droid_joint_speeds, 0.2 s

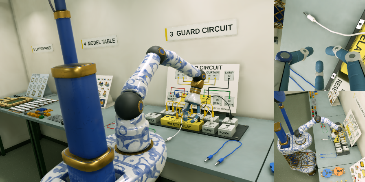R joints -14 57 -31 76 27 84 -8, 508 -16 840, -46 11 -88, 86 -21 -47, 30, tips 0 -23 147, 20 12 147, -20 12 147. Torso joints 499. Base. Camera -563 -576 1322, 74 63 -24, 62 -78 -12

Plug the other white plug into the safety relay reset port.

[-0.01, 0.29, 0.17, -0.08, 0.04, 0.42, 0.20, 0.78, 0.000, 0.000, 0.000, 0.000, 0.000, 0.000, 0.000, 0.000, 0.000, 0.000, 0.000, 0.000, 0.00]
